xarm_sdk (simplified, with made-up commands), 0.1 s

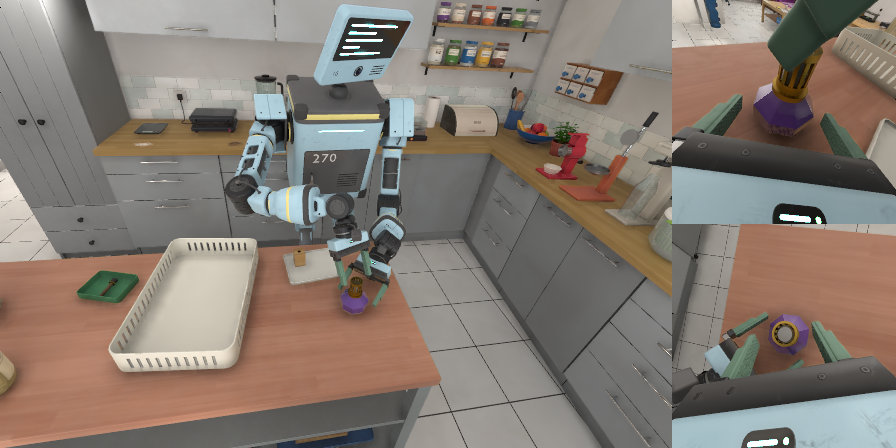R 601 -68 125, 48 15 -87, 30 -95 0, 74. L 591 -49 37, 64 -68 -37, -73 -69 0, 110. Base. Camera 1198 -322 744, -79 24 -57, 25 97 6
right.set_servo_cartesian([600.7, -67.6, 125.4, -179.9, -30.1, 17.6])
right.set_gripper_position(576)
left.set_servo_cartesian([591.4, -49.3, 36.7, 179.9, -68.2, -46.6])
left.set_gripper_position(850)
base.move(0.0, 0.0, 0.0)

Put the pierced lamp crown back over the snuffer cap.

right.set_servo_cartesian([590.2, -71.8, 164.0, -179.9, -30.0, 17.6])
left.set_servo_cartesian([565.4, -21.0, 50.3, 179.6, -68.1, -46.3])
base.move(0.1, 0.0, 0.0)
